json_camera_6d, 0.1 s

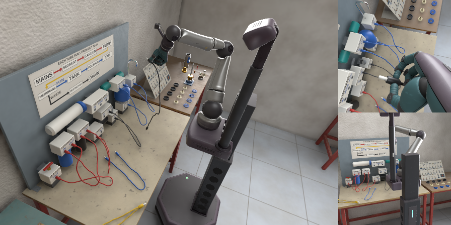R -111 -276 1230, -74 63 23, 27 -3 96, 0, tips 18 37 105, 21 60 107, 6 45 63, -10 44 55, -22 42 51. Base. Camera 1161, 14 -78 -62
{"arm": {"position": [-0.111, -0.276, 1.230], "rotation": [-0.613, -0.776, 0.147, 0.273, -0.033, 0.962], "gripper": 0.000, "thumb": [0.018, 0.037, 0.105], "index": [0.021, 0.060, 0.107], "middle": [0.006, 0.045, 0.063], "ring": [-0.010, 0.044, 0.055], "little": [-0.022, 0.042, 0.051]}, "base": [0.000, 0.000, 0.000]}

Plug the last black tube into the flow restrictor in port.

{"arm": {"position": [-0.116, -0.241, 1.304], "rotation": [-0.607, -0.784, 0.129, 0.316, -0.089, 0.945], "gripper": 0.000, "thumb": [0.022, 0.052, 0.096], "index": [0.022, 0.045, 0.097], "middle": [0.006, 0.045, 0.063], "ring": [-0.010, 0.044, 0.055], "little": [-0.022, 0.042, 0.050]}, "base": [0.000, 0.000, 0.000]}
